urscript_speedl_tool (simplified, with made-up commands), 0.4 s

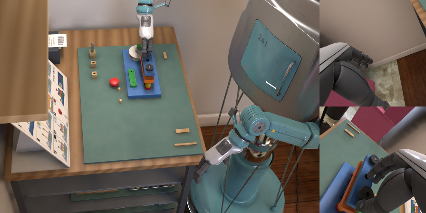R 44 1173 1288, 0 100 -4, -1 -4 -100, 47, tips 15 15 125, 24 77 126, 6 77 125. L 257 1184 770, 0 100 0, 84 0 55, 96, tips 15 12 123, 21 -106 124, 4 -106 125. Base. Camera 2105, 6 76 65, 100 -8 0

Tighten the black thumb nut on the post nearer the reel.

right: speedl(in_tool([0.030, 0.043, 0.001, 0.00, 0.00, 0.00]), a=5)
right: rq_move(153)
right: set_thumb([0.002, 0.005, -0.001])
right: set_index([0.000, 0.000, 0.000])
right: set_middle([0.000, 0.000, 0.000])
left: speedl(in_tool([0.000, 0.000, 0.000, 0.00, 0.00, 0.00]), a=5)
left: rq_move(0)
left: set_thumb([0.000, 0.000, 0.000])
left: set_index([0.000, 0.000, 0.000])
left: set_middle([0.000, 0.000, 0.000])
set_base([0.000, 0.000, 0.000])
